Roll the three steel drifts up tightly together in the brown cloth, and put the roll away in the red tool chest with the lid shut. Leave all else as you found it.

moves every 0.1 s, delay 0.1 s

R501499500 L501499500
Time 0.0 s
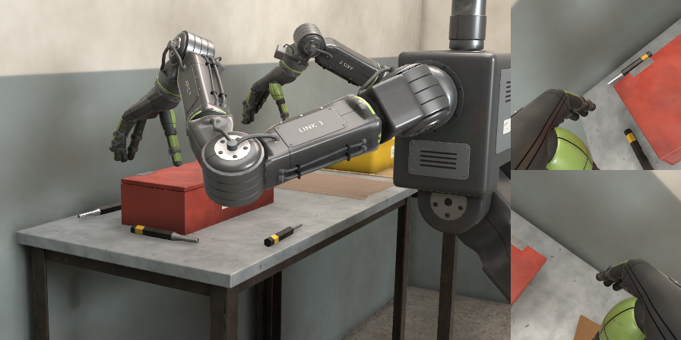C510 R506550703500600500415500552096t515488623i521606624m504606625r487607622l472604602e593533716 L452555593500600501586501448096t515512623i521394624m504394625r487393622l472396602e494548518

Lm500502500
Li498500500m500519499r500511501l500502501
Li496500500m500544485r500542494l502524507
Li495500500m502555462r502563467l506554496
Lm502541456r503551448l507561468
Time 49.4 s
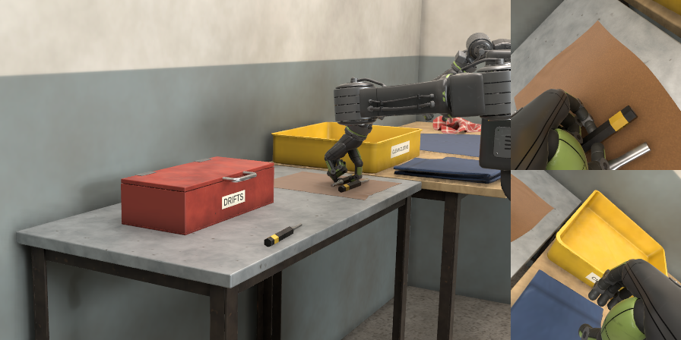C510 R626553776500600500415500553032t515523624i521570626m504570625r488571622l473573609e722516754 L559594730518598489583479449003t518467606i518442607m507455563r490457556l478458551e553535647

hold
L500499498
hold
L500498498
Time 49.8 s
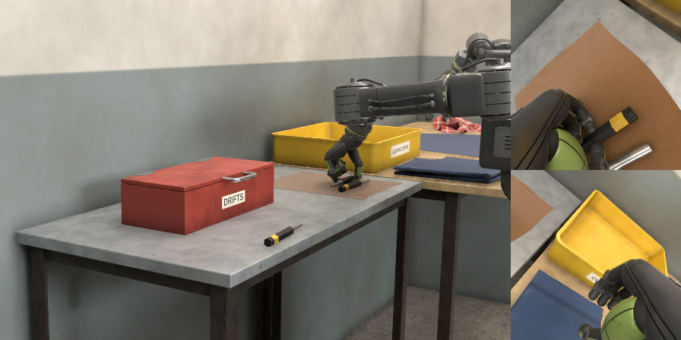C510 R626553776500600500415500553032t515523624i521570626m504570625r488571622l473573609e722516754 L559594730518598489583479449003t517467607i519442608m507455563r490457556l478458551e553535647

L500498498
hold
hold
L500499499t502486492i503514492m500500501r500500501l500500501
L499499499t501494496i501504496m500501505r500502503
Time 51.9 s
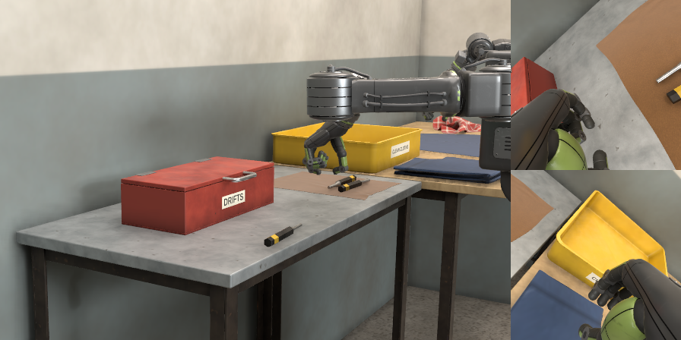C510 R626553776500600500415500553032t515523624i521570626m504570625r488571622l473573609e721517754 L541579677511599493586487451017t517476607i517431607m506457574r490460566l479461560e536527597

L483500447500499502500
L483498448501499502500
L483499447501499501500
L483499447501499501500e525496444
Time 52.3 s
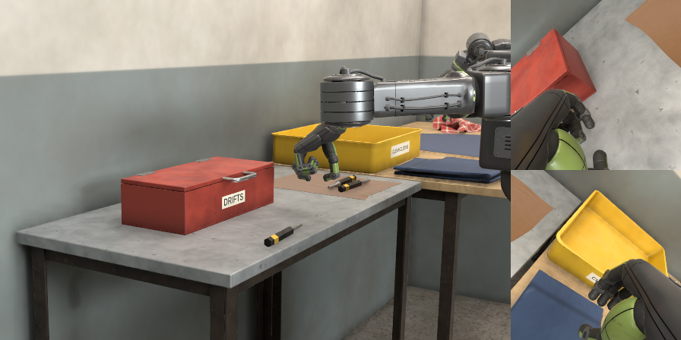C510 R626553776500600500415500553032t515523624i521570626m504570625r488571622l473573609e722516754 L533579652509599495588490453017t517476607i517431607m506457574r490460566l479461560e543527566

L483500447501499502500e530495446
L483499448
L482499448500499501500
L482499447501498502500
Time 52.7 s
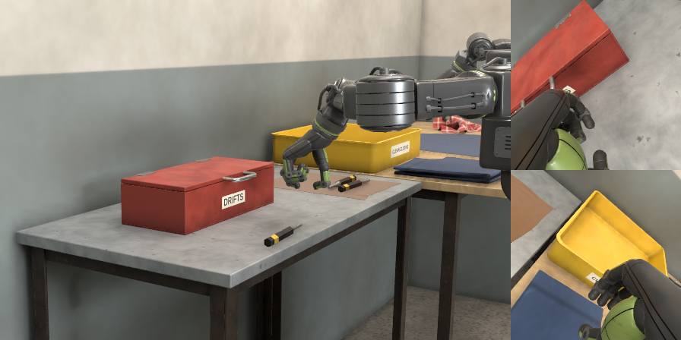C510 R626553776500600500415500553032t515523624i521570626m504570625r488571622l473573609e722516753 L526579630507600496588492454017t517476607i517431607m506457574r490460566l479461560e557525544

L483500448
L483500448501499501500
L482500448501499502500
L483503449
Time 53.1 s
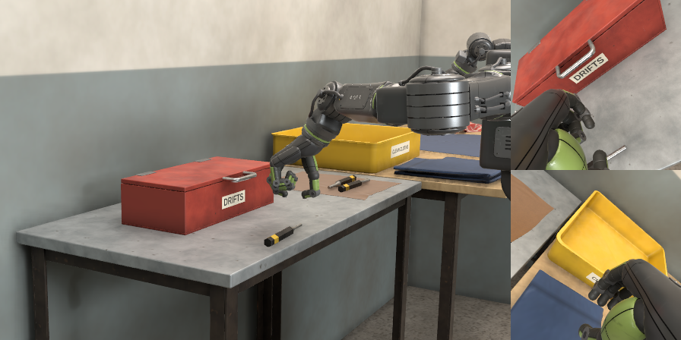C510 R626553776500600500415500553032t515523624i521570626m504570625r488571622l473573609e722516753 L519579610504600498589495455017t517476607i517431607m506457574r490460566l479461560e570524533

L486516457500499501500e526500485
L489527467500499501500e516502491
L493521482
L497507494
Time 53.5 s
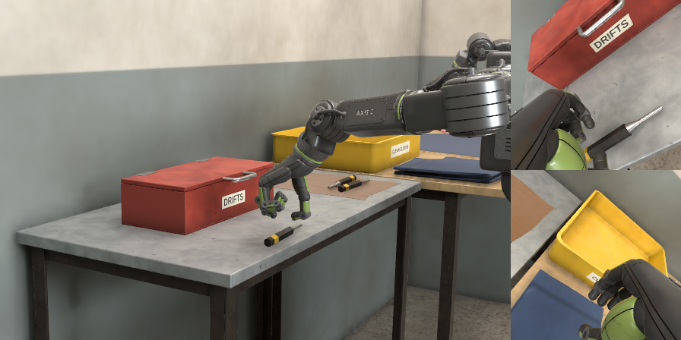C510 R626553775500600500415500553032t515523624i521570626m504570625r488571622l473573609e722517754 L514588592503600499590497456017t517476607i517431607m506457574r490460566l479461560e583524526

hold
hold
hold
hold
L499500501
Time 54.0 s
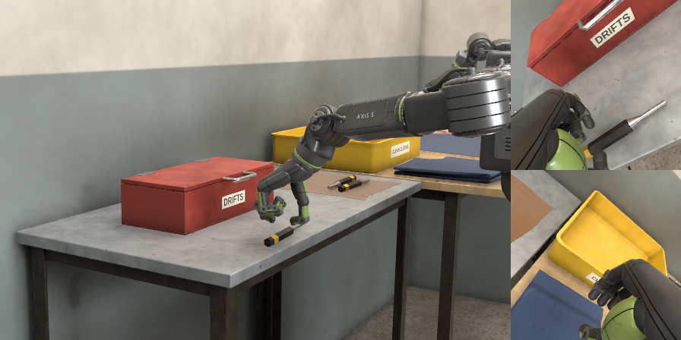C510 R626553776500600500415500553032t515523624i521570626m504570625r488571622l473573609e722517754 L514588592502600498590497456017t517476607i517431607m506457574r490460566l479461560e583524526

L499500502
L499500502
hold
hold
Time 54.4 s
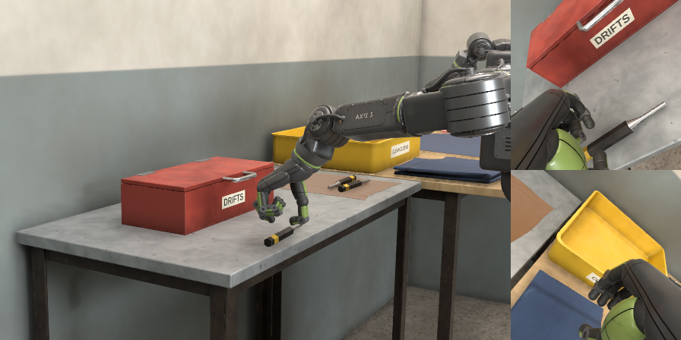C510 R626553776500600500415500553032t515523624i521570626m504570625r488571622l473573609e722517754 L513588593502600498590497456017t517476607i517431607m506457574r490460566l479461560e582524526

L501509504
L502517506
L501516505
L500511502
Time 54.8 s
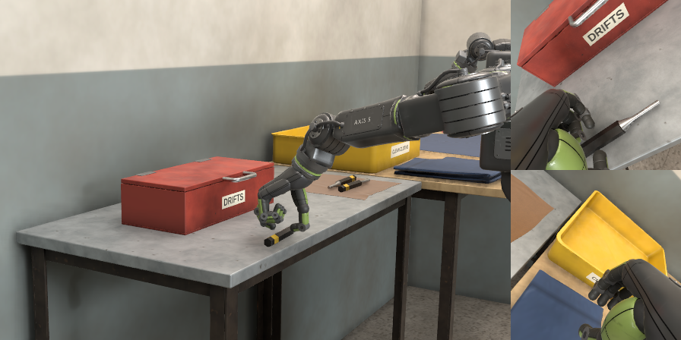C510 R626553776500600500415500553032t515523624i521570626m504570625r488571622l473573609e722517754 L514593595503600498590497456017t517476607i517431607m506457574r490460566l479461560e580524527

hold
L500501500
hold
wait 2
L500500500500499500500t500495500i500505500
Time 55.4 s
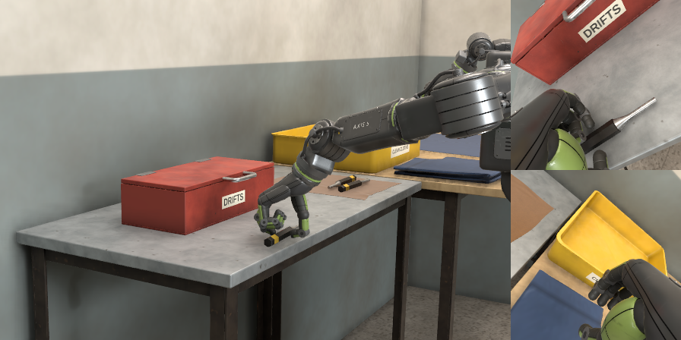C510 R626553776500600500415500553032t515523624i521570626m504570625r488571622l473573609e722517754 L514595595502600499590497456017t517476607i517431607m506457574r490460566l479461560e580524527

hold
Li500505500
Li501505500
Lt501499500i501505500
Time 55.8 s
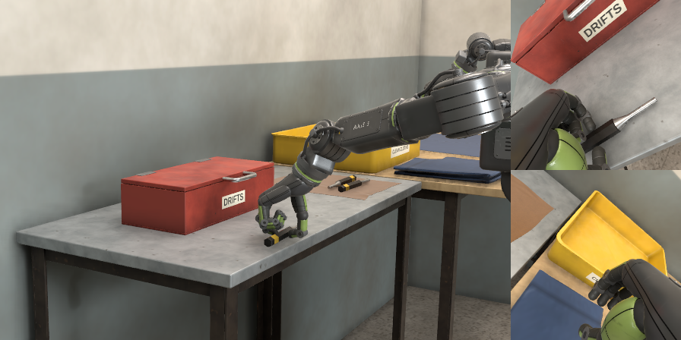C510 R626553776500600500415500553032t515523624i521570626m504570625r488571622l473573609e722517754 L514595595502600499590497457009t517471607i518436608m506457574r490460566l479461560e580524527

Lt501498500i501505500
Lt500497500i499500500
Lt500496500
Lt500499499i500503499
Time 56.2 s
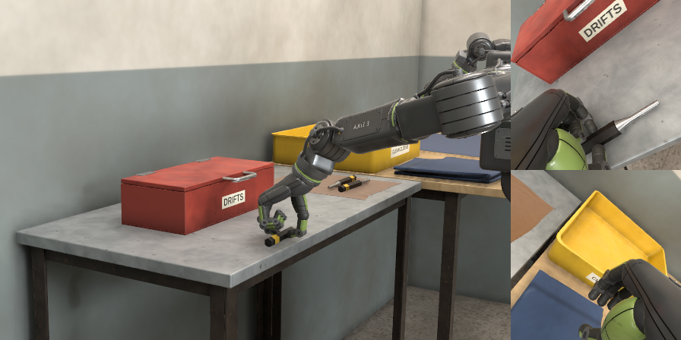C510 R626553776500600500415500553032t515523624i521570626m504570625r488571622l473573609e722517754 L514595595502600499590497457006t518469607i518438608m506457574r490460566l479461560e580524527

Lt501494496i502509496m500500498r500499498l500499498
L499501501t501489494i503514493m501500497r500500497l501500497
L500502500t501488494m501500497l501500497
L500502500t501486493i502513493m500500497r500500497l501500497
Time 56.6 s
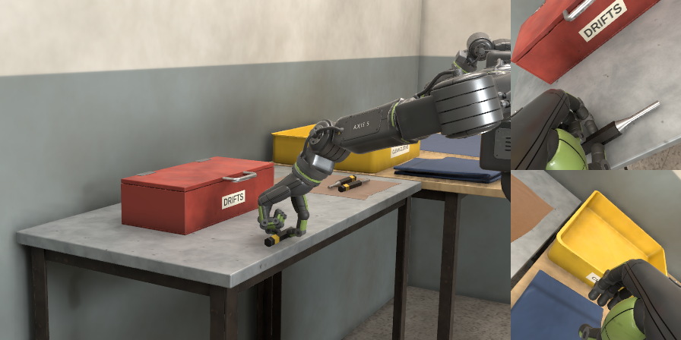C510 R626553776500600500415500553032t515523624i521570626m504570625r488571622l473573609e722517754 L514595595502600499590497457004t518468606i519441607m506457572r490460564l479461557e580524527

Lt501485493i501514493m500500497r500500497
Lm500500497l500500498
Lt501485492i499514493m500500497r500500497l500500498
hold
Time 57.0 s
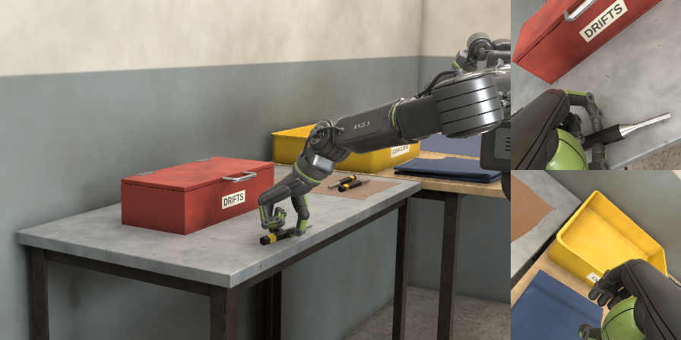C510 R626553776500600500415500553032t515523624i521570626m504570625r488571622l473573609e722517754 L514595595502600499590498457003t517468607i527442607m507457568r490460560l479461554e580524527

L500503500m500500497r500499497l500499498
hold
L499503498500500500500t504489494i497513493
Lt502496498i499504498m500500501r500500501
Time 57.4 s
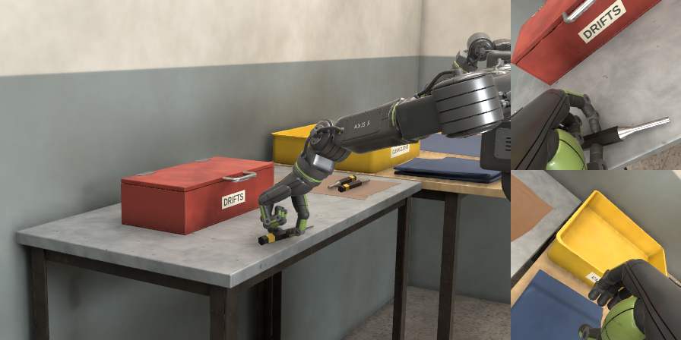C510 R626553776500600500415500553032t515523624i521570626m504570625r488571622l473573609e722517754 L514595595502600499590498457003t516467607i525442607m506457565r490459558l479460552e580524527

L500502499t499501500i499499500m500500502r500501501l500501501
Lt498503500i498497500
Lt499506500i500495500
Lt500510501i498489501m500500503r500500502l500500503
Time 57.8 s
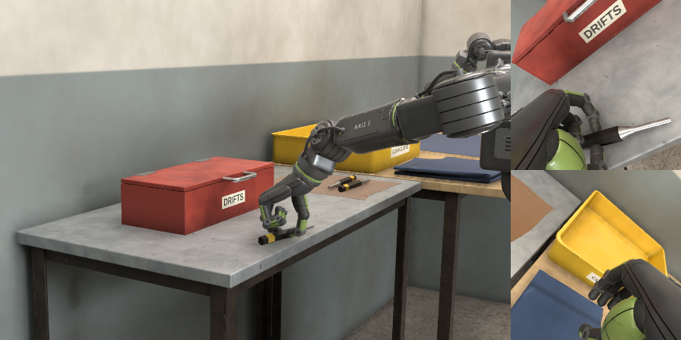C510 R626553776500600500415500553032t515523624i521570626m504570625r488571622l473573609e722517754 L514595595502600499590498457007t515470607i524439607m506457567r490460559l478461553e580524527

Lt501507500i496489500m500500505
Lt501503499i495494500m500500506r500499505
Lt501499499i495499500l501500502
L499500500500501500500r500499503
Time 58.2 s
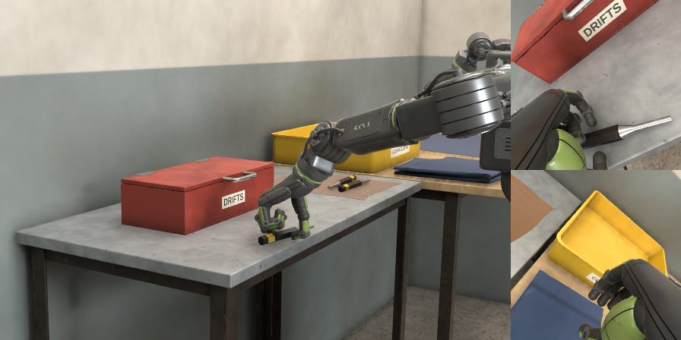C510 R626553776500600500415500553032t515523624i521570626m504570625r488571622l473573609e722517754 L514595595502600499590498457018t516477606i519430608m506457573r490460563l478460556e580524527

L498499499500505500500i498501500m500499501r500500502l500500502
L498499498500509500500r500500502l500500502
L497499497500511500500
L497500497500511500500
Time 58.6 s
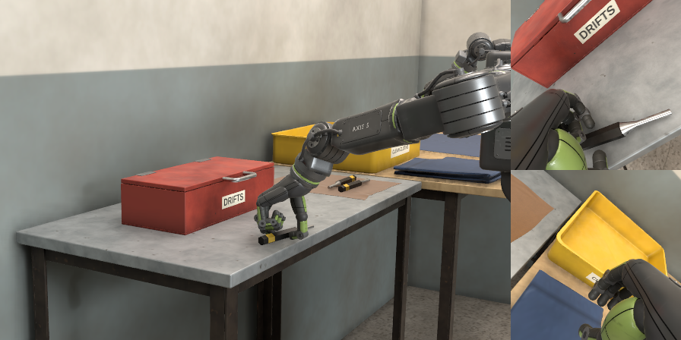C510 R626553776500600500415500553032t515523624i521570626m504570625r488571622l473573609e722517754 L513595594502600499585498447017t517476606i517430608m506456574r490460566l478461559e581524527

L498501499500507499500
L499503500
L500505500
L501506500
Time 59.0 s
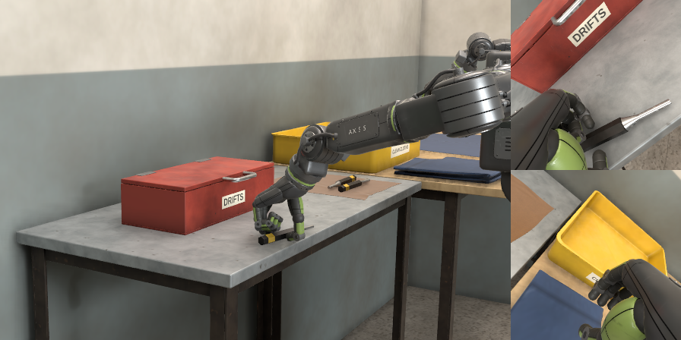C510 R626553776500600500415500553032t515523624i521570626m504570625r488571622l473573609e722517754 L513596594502600499581497442017t517476606i517431607m506456574r490460566l478461559e580523527

L500499500
hold
L500500500
hold
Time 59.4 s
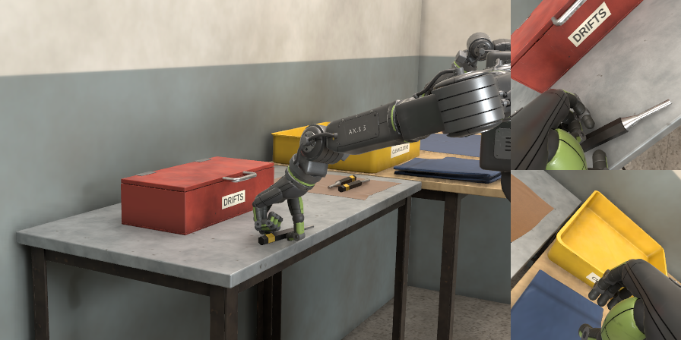C510 R626553776500600500415500553032t515523624i521570626m504570625r488571622l473573609e722517754 L513596594502600499581497442017t517476606i517431607m506456574r490460566l478461559e580523527

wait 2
Lt501495500i500504501
L500500500
Li501505500
Li500505500
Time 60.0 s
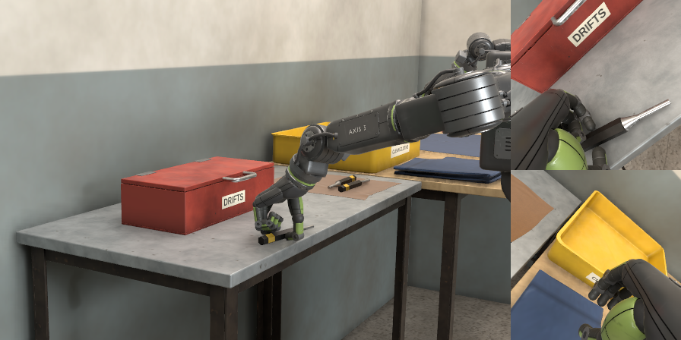C510 R626553776500600500415500553032t515523624i521570626m504570625r488571622l473573609e722517754 L513595594502600498581497442011t517471606i518435608m506456574r490460566l478461559e580523527

Lt500499500i500505500
L500500500t500498500i500505500
Lt500497500i500500501
Lt500499500i500501500
L500501500t500497498i501505498m500500499r500500499
